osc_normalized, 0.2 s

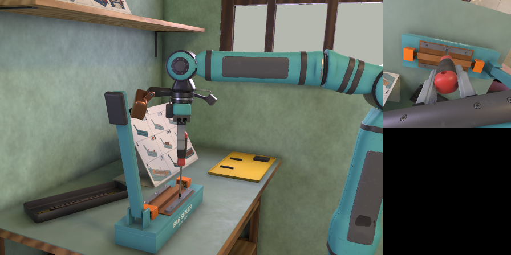R 463 234 1043, 0 0 -100, -66 75 0, 31. Camera -184 1004 1305, 61 -77 -21, -78 -63 3

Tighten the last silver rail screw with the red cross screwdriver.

[0.004, -0.004, 0.000, -0.005, 0.006, -0.670, 0.61]
